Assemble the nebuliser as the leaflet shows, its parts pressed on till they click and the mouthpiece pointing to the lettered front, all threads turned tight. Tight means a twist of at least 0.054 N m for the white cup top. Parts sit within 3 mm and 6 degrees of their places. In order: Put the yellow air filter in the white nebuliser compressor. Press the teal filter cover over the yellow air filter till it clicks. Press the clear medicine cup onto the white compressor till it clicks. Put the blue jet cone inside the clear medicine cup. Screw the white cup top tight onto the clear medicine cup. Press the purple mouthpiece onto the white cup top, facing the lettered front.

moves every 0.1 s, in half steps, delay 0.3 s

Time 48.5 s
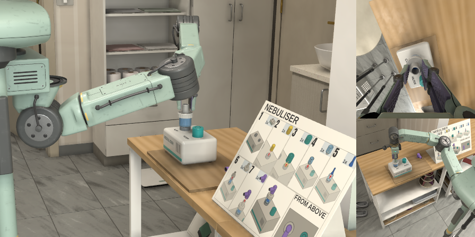C516 R510619712500600500596500529029e504581625

R500502500500460500500
hold
hold
R500500500500502500488
hold
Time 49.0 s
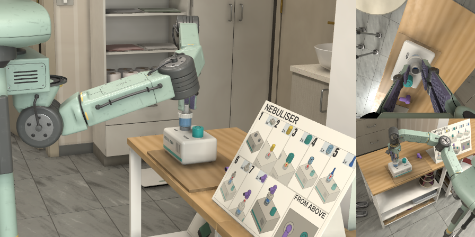C516 R510619712500600500568500573029e504581625

hold
hold
hold
hold
R500500500500506500496
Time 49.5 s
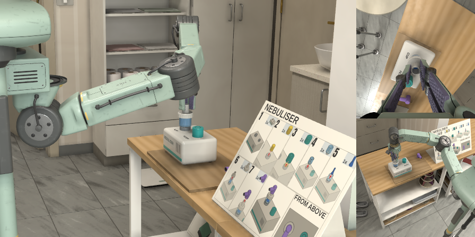C516 R510619712500600500569500573020e504581625

R500500500500536500500
R500500500500570500500
R500500500500594500500
R502500501500606500500
R502500501500610500500
